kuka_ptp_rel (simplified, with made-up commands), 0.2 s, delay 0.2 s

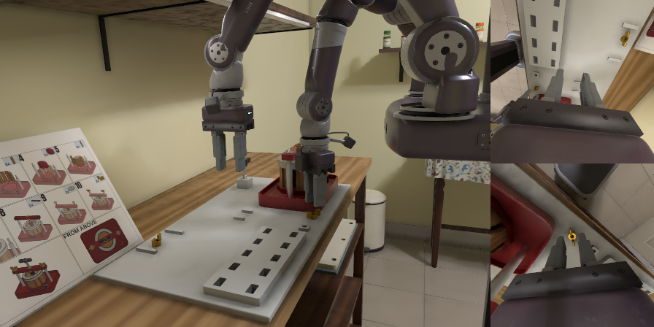R joints -48 38 30 96 0 15 0, 303 84 913, 0 0 -100, -75 66 0, 27. L joints 11 19 31 95 0 34 -101, 436 260 1034, 1 0 -100, 100 0 1, 34. Torso joints 815. Base. Camera 80 936 1222, 42 -88 -24, -91 -42 -5

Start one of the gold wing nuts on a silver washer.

R: PTP_REL {A1 -0.03, A2 0.21, A3 0.01, A4 -0.18, A5 0.04, A6 -0.03, A7 -0.01}
L: PTP_REL {A1 0.04, A2 0.05, A3 -0.01, A4 -0.04, A5 0.02, A6 0.02, A7 -0.06}
